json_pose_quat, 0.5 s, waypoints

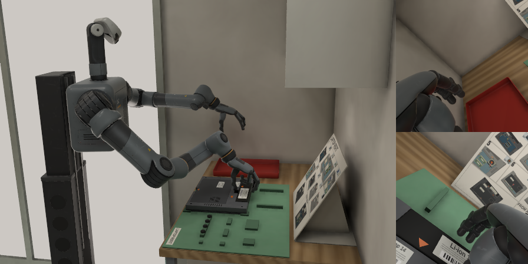R 598 42 51, 0 2 -100, 98 -20 0, 56, tips 16 10 123, 27 82 125, 6 82 125, -13 41 60. L 573 400 214, 18 6 -98, -98 1 -18, 85, tips 17 4 124, 28 -97 125, 6 -98 125, -17 -97 121. Base. Camera 453 -1560 666, -2 97 -23, 100 2 -3
{"right": {"position": [0.598, 0.042, 0.051], "rotation": [0.007, -0.774, -0.633, -0.005], "gripper": 0.056, "thumb": [0.016, 0.010, 0.123], "index": [0.027, 0.082, 0.125], "middle": [0.006, 0.082, 0.125], "ring": [-0.013, 0.041, 0.060]}, "left": {"position": [0.573, 0.400, 0.214], "rotation": [0.087, -0.703, 0.705, -0.044], "gripper": 0.085, "thumb": [0.017, 0.004, 0.124], "index": [0.028, -0.097, 0.125], "middle": [0.006, -0.098, 0.125], "ring": [-0.017, -0.097, 0.121]}, "base": [0.000, 0.000, 0.000]}

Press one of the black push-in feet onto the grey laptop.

{"right": {"position": [0.597, 0.041, 0.076], "rotation": [0.007, -0.774, -0.633, -0.003], "gripper": 0.053, "thumb": [0.016, 0.012, 0.124], "index": [0.027, 0.081, 0.125], "middle": [0.006, 0.081, 0.125], "ring": [-0.013, 0.040, 0.066]}, "left": {"position": [0.572, 0.400, 0.214], "index": [0.028, -0.098, 0.125], "ring": [-0.018, -0.098, 0.121]}, "base": [0.000, 0.000, 0.001]}
